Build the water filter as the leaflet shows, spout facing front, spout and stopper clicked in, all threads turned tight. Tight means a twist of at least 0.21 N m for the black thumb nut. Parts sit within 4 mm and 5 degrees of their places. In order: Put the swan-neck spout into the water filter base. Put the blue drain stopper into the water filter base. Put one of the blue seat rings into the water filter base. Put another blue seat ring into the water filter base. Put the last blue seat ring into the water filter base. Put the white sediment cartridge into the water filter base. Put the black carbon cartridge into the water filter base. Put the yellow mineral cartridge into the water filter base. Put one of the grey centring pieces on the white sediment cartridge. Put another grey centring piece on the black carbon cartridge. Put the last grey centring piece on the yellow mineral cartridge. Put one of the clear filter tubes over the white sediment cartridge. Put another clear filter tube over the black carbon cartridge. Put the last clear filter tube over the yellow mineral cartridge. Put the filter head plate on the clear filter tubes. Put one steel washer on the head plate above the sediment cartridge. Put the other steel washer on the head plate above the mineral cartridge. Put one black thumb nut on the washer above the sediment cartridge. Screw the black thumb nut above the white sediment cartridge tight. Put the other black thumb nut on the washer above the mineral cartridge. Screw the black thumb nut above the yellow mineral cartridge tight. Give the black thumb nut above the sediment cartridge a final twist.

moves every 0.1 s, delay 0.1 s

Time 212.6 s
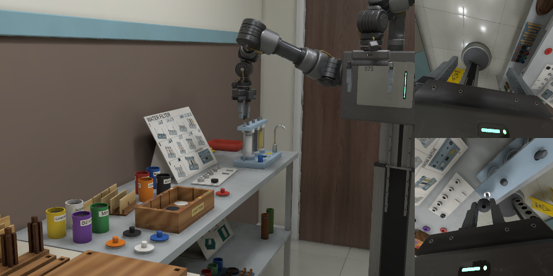C509 R544569815500600499574501567027e546478758 L632526652500600500410500544110e695443642

R501502501
hold
hold
hold
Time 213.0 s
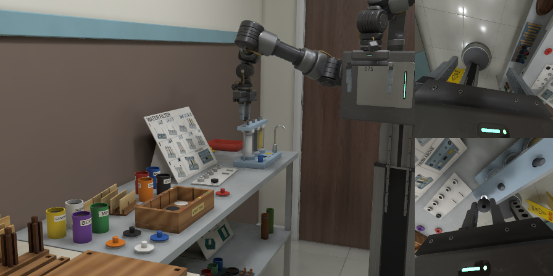C509 R545571817500600500572500570027e545479760 L631527651500600500410500544110e695443642

R500501501
R500502500
R501504500
R501505500
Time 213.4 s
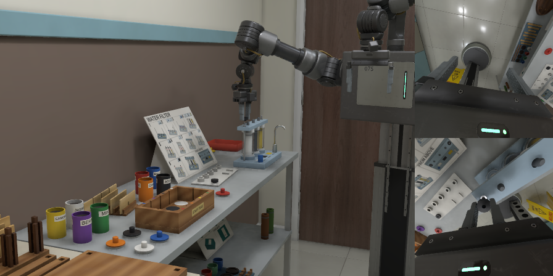C509 R545571817500600500572500569027e545479760 L632526652500600500410500544110e695443642

R501505500
R500505500
R500506500
R500508500
